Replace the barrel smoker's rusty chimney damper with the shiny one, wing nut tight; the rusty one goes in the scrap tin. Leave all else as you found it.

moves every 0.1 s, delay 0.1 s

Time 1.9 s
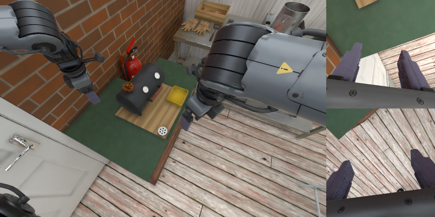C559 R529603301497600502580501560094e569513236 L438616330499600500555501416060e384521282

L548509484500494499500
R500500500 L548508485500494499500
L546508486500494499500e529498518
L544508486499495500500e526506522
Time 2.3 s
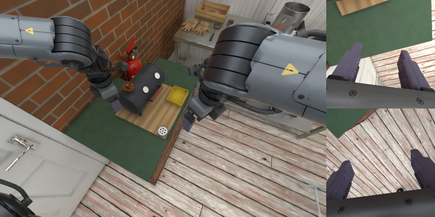C559 R529603301498600502580501560094e570513236 L459619324500600500562501421060e396519290

L535506488499496500500e520509519
L524504492500497499500e512509514
L513502495500498499500e505508509
L505501499
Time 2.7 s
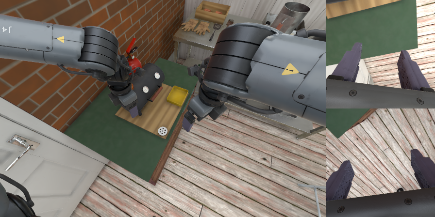C559 R529603301497600502580501560094e570513236 L468621320500600500565500424060e403522297

hold
hold
hold
B504500503
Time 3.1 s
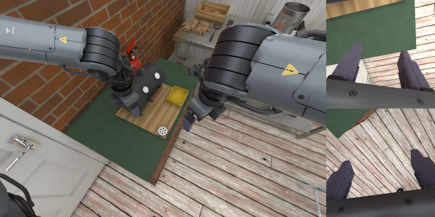C559 R529603301497600502580501560094e570513236 L468621321500600500565500424060e403523297

B513499510
B525498519
B537497528
B548496536
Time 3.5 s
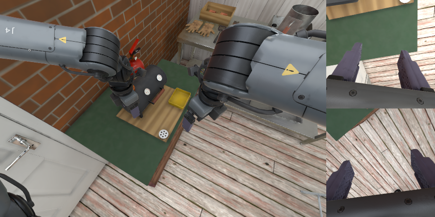C559 R529603301497600502580501560094e570513236 L468621320500600500565500424060e403523297

B555496542
B560496546
B562496547
B561496547
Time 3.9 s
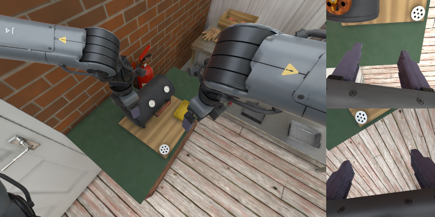C559 R529603301498600502580501560094e568513231 L468621321500600500565500424060e402523296

B558497545
B552497540
B544497534
B534497526
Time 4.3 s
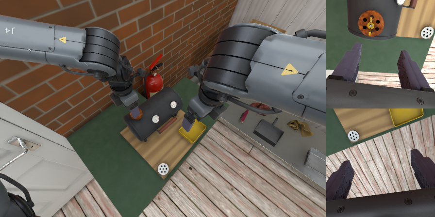C559 R529603301498600502580501560094e569513233 L468621321500600500565500424060e403523296

B522498517
B510499508
hold
hold
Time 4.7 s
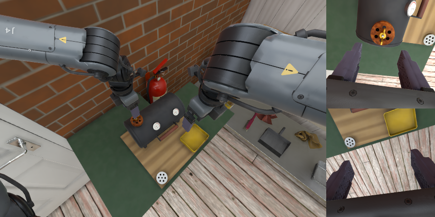C559 R529603301497600502580501560094e570513236 L468621321500600500565500424060e403523297

hold
hold
hold
L502506501500500500492
L503513501
